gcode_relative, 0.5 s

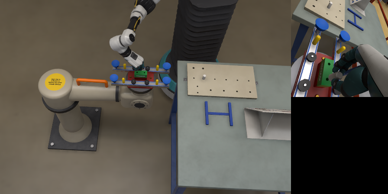R 428 -548 986, 0 0 -100, 50 87 0, 10, tips 15 32 124, 24 57 125, 7 57 125, -10 43 56, -22 42 51. Base. Camera 1438 -710 2524, -46 10 -88, 17 98 2

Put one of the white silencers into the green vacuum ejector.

G91 G1 X0.9 Y-0.1 Z-2.9 A0.0 B-0.3 C0.2 S0.0
